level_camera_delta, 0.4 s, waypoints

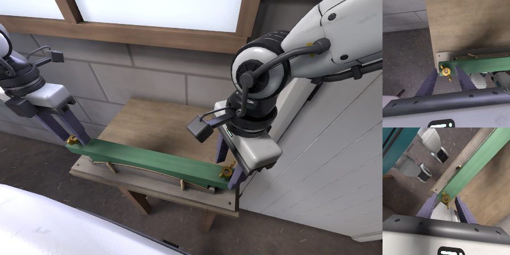R 85 340 167, 0 100 0, -32 0 95, 58. L -333 340 268, 0 100 0, 98 0 -19, 58. Base. Head 18 48. Camera 472, 0 74 67, 100 0 0

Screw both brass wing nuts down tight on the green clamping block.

R454499514500468500500 L536499533500468500500 E500500
